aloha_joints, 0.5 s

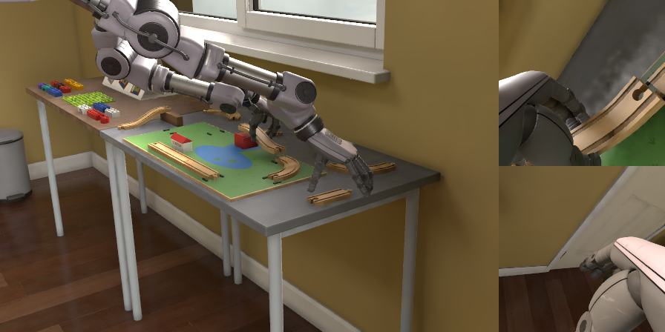R joints 47 -21 17 141 34 -142, 618 74 824, 0 0 -100, 100 0 0, 96, tips 15 -12 123, 26 105 124, 5 106 125, -16 106 122, -40 102 103. L joints -6 19 80 -24 -62 51, 369 520 802, -24 25 -94, -71 -70 0, 35, tips 15 -22 124, 23 -72 125, 5 -72 125, -12 -42 56, -28 -40 51. Torso joints 566. Base. Camera 702 -1226 1332, -20 92 -33, 98 20 -4
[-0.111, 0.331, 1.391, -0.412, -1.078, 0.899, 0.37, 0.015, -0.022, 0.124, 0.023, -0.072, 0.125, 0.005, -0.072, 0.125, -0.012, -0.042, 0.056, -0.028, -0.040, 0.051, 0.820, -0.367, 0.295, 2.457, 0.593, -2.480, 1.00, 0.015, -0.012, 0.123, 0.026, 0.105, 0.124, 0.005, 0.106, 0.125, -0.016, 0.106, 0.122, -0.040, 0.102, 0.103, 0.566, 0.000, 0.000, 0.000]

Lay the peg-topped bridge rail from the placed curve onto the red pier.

[-0.090, 0.311, 1.338, -0.448, -1.054, 0.894, 0.21, 0.015, -0.037, 0.121, 0.022, -0.064, 0.123, 0.005, -0.064, 0.123, -0.012, -0.042, 0.056, -0.028, -0.041, 0.051, 0.820, -0.367, 0.295, 2.458, 0.593, -2.481, 1.00, 0.015, -0.012, 0.123, 0.026, 0.105, 0.124, 0.005, 0.106, 0.125, -0.016, 0.106, 0.122, -0.040, 0.102, 0.103, 0.566, 0.000, 0.000, 0.000]
